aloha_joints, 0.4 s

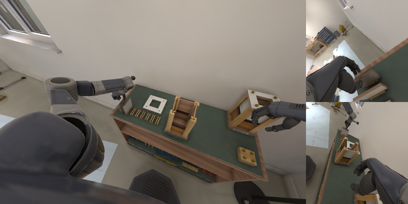R joints 75 102 -85 91 130 -69 -51, 458 -283 385, 0 -1 -100, 44 90 -1, 28, tips 14 25 125, 24 68 125, 6 69 125, -10 40 66, -21 39 59. L joints 58 81 -112 74 52 -82 119, 494 484 150, 0 0 -100, 2 -100 0, 23, tips 15 -28 124, 23 -65 125, 6 -65 125, -10 -40 66, -22 -39 59. Torso joints 675. Base. Camera 104 32 752, 59 27 -76, 41 -91 0
[1.018, 1.416, -1.953, 1.286, 0.905, -1.426, 2.074, 0.24, 0.015, -0.028, 0.124, 0.023, -0.065, 0.125, 0.006, -0.065, 0.125, -0.010, -0.040, 0.066, -0.022, -0.039, 0.059, 1.303, 1.779, -1.490, 1.590, 2.261, -1.211, -0.881, 0.29, 0.014, 0.025, 0.125, 0.024, 0.068, 0.125, 0.006, 0.069, 0.125, -0.010, 0.040, 0.066, -0.021, 0.039, 0.059, 0.675, 0.000, 0.000, 0.000]

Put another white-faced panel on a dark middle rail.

[1.005, 1.368, -1.970, 1.253, 0.870, -1.401, 2.090, 0.14, 0.015, -0.032, 0.125, 0.023, -0.060, 0.125, 0.006, -0.061, 0.126, -0.010, -0.040, 0.066, -0.021, -0.039, 0.059, 1.302, 1.779, -1.491, 1.590, 2.261, -1.211, -0.882, 0.29, 0.014, 0.026, 0.125, 0.024, 0.068, 0.125, 0.007, 0.069, 0.125, -0.010, 0.040, 0.066, -0.021, 0.039, 0.060, 0.675, 0.000, 0.000, 0.000]
